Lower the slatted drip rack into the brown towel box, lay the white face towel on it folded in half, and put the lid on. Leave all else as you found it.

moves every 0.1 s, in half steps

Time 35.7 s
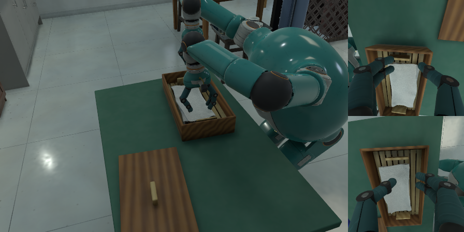C538 R515638528501600500598499521040t500471646i512528646m488528646e520596601 L516644447508600502402508480051t500535645i512467647m488467647e554593385

R461470556499500514500e537506546 L448502404499502504500
R460478558498500513500e539508546 L446500404
R461482556498500511500 L446500404498500502500
R466484549499500508500 L446500404499500504500
R481490530 L447502402499502504500
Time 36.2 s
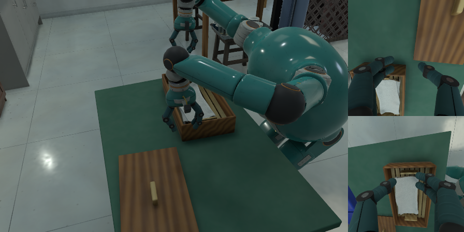C538 R505632543491600497597510521040t500471646i512528646m488528646e529597612 L501644421506600502402506481051t500535645i512467647m488467647e559597379

R494496509 L445502402499502504500
L445506402
L448512406496502503500
L451522409
L454532417499500504500e481516508
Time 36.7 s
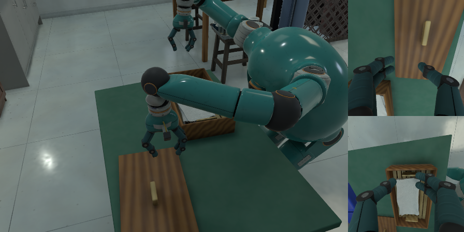C538 R504631544490599498597510521040t500471646i512528646m488528646e530598613 L487647395504600501402504483051t500535645i512467647m488467647e557602379

L458540428e479516510
L465540441498500502500
L473538454
L481532465
L489518482
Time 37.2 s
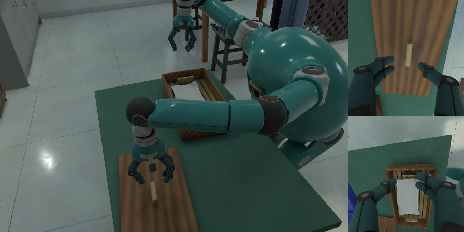C538 R504631544490599498597510521040t500471646i512528646m488528646e530598613 L479657380503600501402503482051t500535645i512467647m488467647e551607382

L495506495
hold
hold
L500526500t500496500i500504500m500504500
L498552500t500495500i500505500m500505500
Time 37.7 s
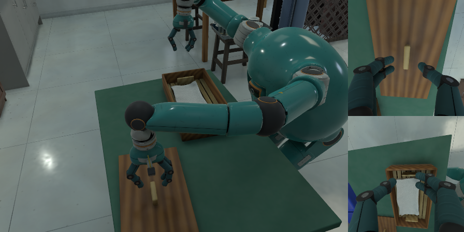C538 R504631544490599498597510521040t500471646i512528646m488528646e530598613 L478659379503600501402503482049t500534645i512468647m488468647e551608381

L498560500i500505500m500505500
L500550500t500495500i500505500m500505500
L500530500t500495500i500505500m500505500
Lt500495500i500505500m500505500
Lt500495500i500505500m500505500
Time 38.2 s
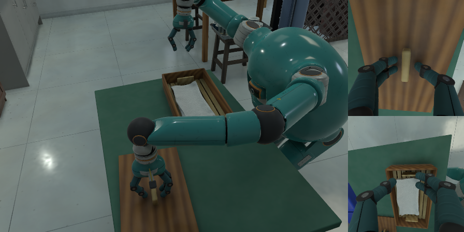C538 R504631544490599498597510521040t500471646i512528646m488528646e530598613 L478670379503600501402503482034t500526645i512475647m488475647e551612380

Lt500495500i500505500m500505500
Lt500495500i500505500m500505500
Lt500495500i500505500m500505500
Lt500495500i500505500m500505500
Lt500495500i500505500m500505500
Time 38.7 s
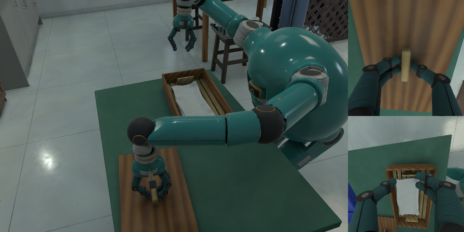C538 R504631544490599498597510521040t500471646i512528646m488528646e530598613 L478670379503600501402503482019t500518645i512483647m488483647e551612380

Lt500495500i500505500m500505500
Lt500495500i500505500m500505500
L500500500t500499500i500501500m500501500
Lt500489495i500509496m500509496
Lt500478488i500518491m500518491
Lt500471482i500524488m500524488
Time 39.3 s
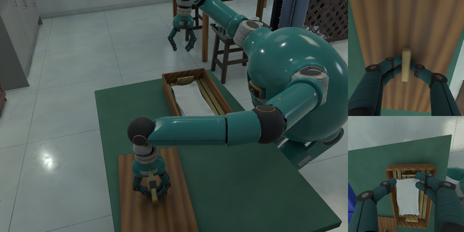C538 R504631544490599498597510521040t500471646i512528646m488528646e530598613 L478670379503600501402503482011t500514645i512486646m488486646e551612380

L500496500t500472483
L501474504t500472484
L501446508
L502420512
L505404517
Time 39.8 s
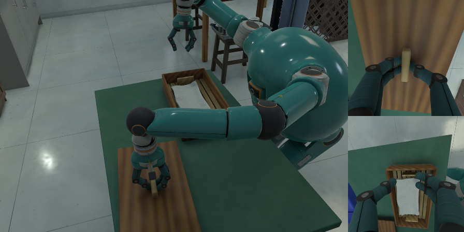C538 R504631544490599498597510521040t500471646i512528646m488528646e530598613 L478660380503600501402503482010t500513644i512487646m488486646e551608381

L508404533
L514414552
L524440575e511462504
L529466592
L532486598
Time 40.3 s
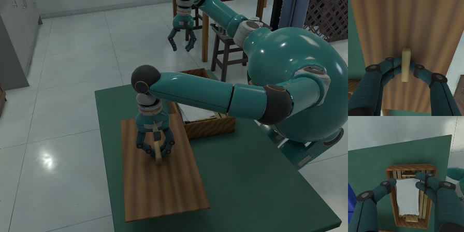C538 R504631544490599498597510521040t500471646i512528646m488528646e530598613 L483642396502600500402502482010t500513644i512487646m488486646e554599382

L533494602
L533498600500498498500
L531498602
L531496604502498500500
L533496602
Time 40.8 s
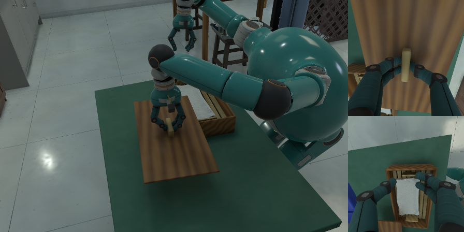C538 R504631544490599498597510521040t500471646i512528646m488528646e530598613 L491642421503600499402503481010t500513644i512487646m488486646e553597384

L533498602e482484526
L531498600500498500500e478482533
L531498600e474482537
L533498602e473484542
L533496600502498500500e472484546
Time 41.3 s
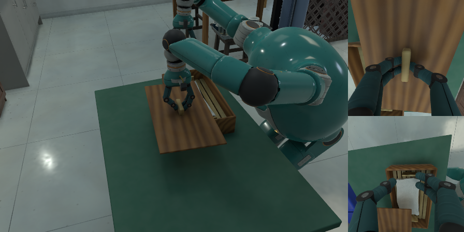C538 R504631544490599498597510521040t500471646i512528646m488528646e530598613 L500642451502600500402502480010t500513644i512487646m488486646e546592394

L533498600e471486550
L533496602e470484558
L533498602e469486565
L530498598e472486566
L529502590e475488566
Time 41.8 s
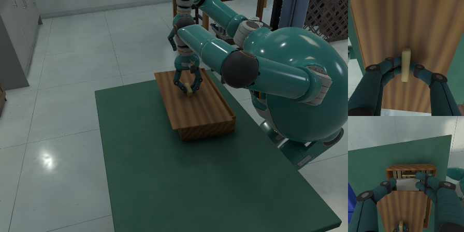C538 R504631544490599498597510521040t500471646i512528646m488528646e530598613 L509642478502600500402502479010t500513644i512487646m488486646e538588409

L525510579e480492559
L521516567
L518518554
L514516540
L508508521
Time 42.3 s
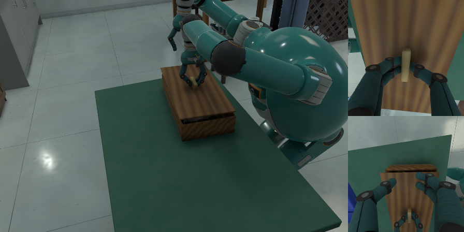C538 R504631544490599498597510521040t500471646i512528646m488528646e530598613 L514647495502600500402502479010t500513644i512486646m488486646e534588422

L503502508
hold
hold
L500502498501498496500
L501506496501498494500
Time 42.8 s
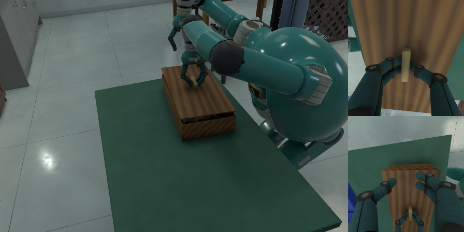C538 R504631544490599498597510521040t500471646i512528646m488528646e530598613 L515647496503600501402503479010t500513644i512487646m488486646e533589423

L501514496
L502520498
L502522500
L500518500
L500510502
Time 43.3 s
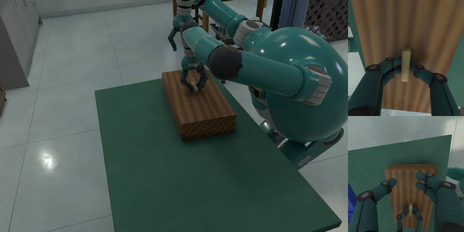C538 R504631544490599498597510521040t500471646i512528646m488528646e530598613 L515652495505600501403505478010t500513644i512487646m488486646e532591422

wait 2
L500504500t500479489i500518492m500518492
Lt500493497i500506498m500507498
L500502500t500501500i500499500m500499500
Lt500502500i500498500m500498500
L500502500t500503500i500497500m500497500
L500500500t500504500i500496500m500496500
L500496500t500509500i500492500m500492500
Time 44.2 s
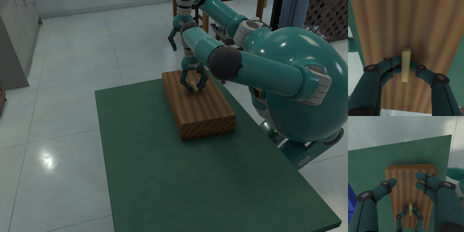C538 R504631544490599498597510521040t500471646i512528646m488528646e530598613 L515653495505600501403505478018t500517645i512483646m488483646e532591422

L500492500
L500476500t500505501
L500454500
L501432492
L503420481
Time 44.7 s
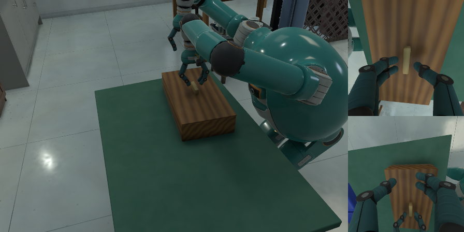C538 R504631544490599498597510521040t500471646i512528646m488528646e530598613 L515644494505600501403505478032t500525646i512476646m488476647e534588422

L506426466
L510442455
L510458453
L508472458e522486467
L506486477
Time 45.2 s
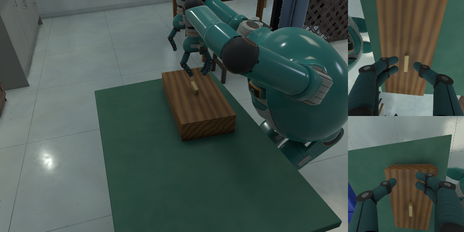C538 R504631544490599498597510521040t500471646i512528646m488528646e530598613 L518629484505600501402505478032t500525646i512476646m488476647e540582414

hold
hold
hold
hold
hold
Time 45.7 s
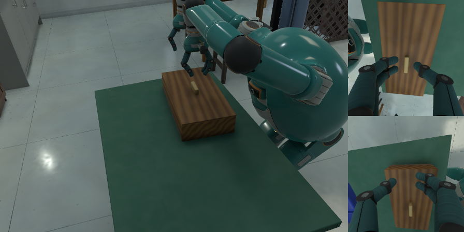C538 R504631544490599498597510521040t500471646i512528646m488528646e530598613 L518628483505600501403505478032t500525646i512476646m488476647e541581413

hold
hold
hold
hold
hold
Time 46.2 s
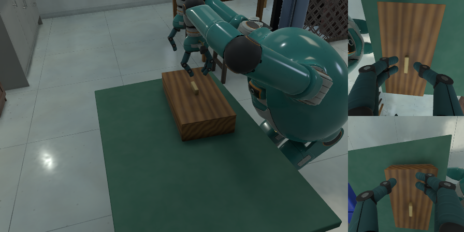C538 R504631544490599498597510521040t500471646i512528646m488528646e530598613 L518628483505600501403505478032t500525646i512476646m488476647e541581413

done
